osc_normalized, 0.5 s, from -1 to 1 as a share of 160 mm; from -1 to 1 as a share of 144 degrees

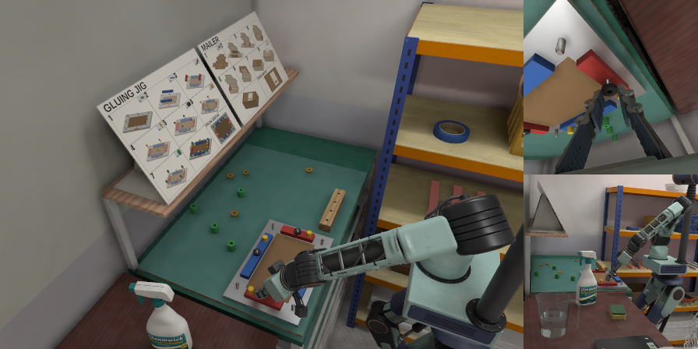R 470 243 84, 52 -21 -83, 39 92 0, 25. Base. Camera 186 829 1010, 34 -71 -62, -91 -41 -3

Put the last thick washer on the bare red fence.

[-0.002, 0.002, -0.093, 0.000, 0.000, 0.000, 0.99, 0.000, 0.000, 0.000]
